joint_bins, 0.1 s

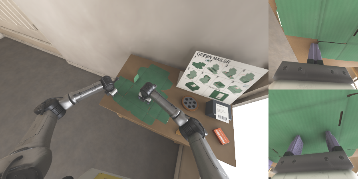R joints 44 12 -63 87 44 -98 83, 492 -17 15, 0 0 -100, -39 -92 0, 70. L joints 42 43 -61 99 56 -88 20, 489 249 12, 1 1 -100, -47 -88 -1, 0. Torso joints 382. Base. Head 12 63. Camera 223 13 691, 45 9 -89, 20 -98 0

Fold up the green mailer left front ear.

128 128 128 128 128 128 128 190 124 133 131 136 124 138 130 3 128 128 128 128 128 128
